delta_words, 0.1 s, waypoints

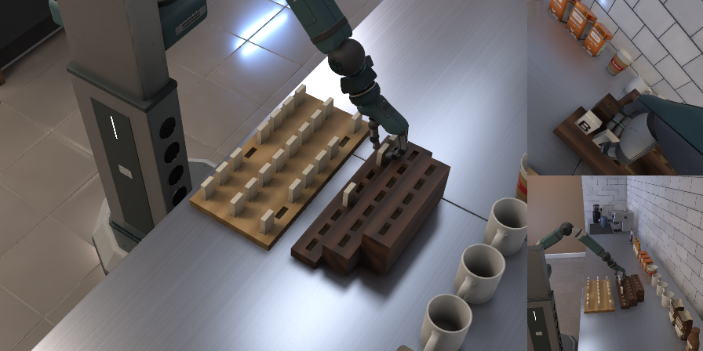R 238 1169 1066, -4 100 -3, 81 1 -58, 21, tips 15 27 124, 24 64 126, 6 62 125. Base. Camera 2099, -2 76 65, 100 2 0

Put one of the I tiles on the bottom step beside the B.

R up 10 tipaway 0 open 7t500499500i500505500m500506500 B501500500
